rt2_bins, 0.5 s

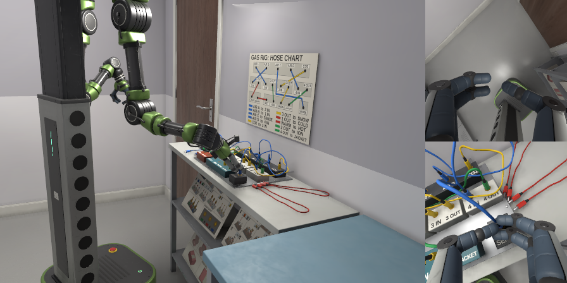R 302 -629 913, 58 -37 -73, -65 -74 -14, 0, tips 0 -5 126, 12 9 131, -12 0 126. L 358 341 1058, 11 33 -94, 48 -84 -24, 16, tips 0 17 130, 12 -16 131, -12 -16 130. Base. Camera -692 -1406 1334, 71 66 -24, 69 -72 3

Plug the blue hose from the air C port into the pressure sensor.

0 127 128 124 128 128 128 255 128 128 128 128 128 128 128 128 128 128 129 128 128 128 128 222 128 128 128 128 128 128 128 128 128 128 128 128
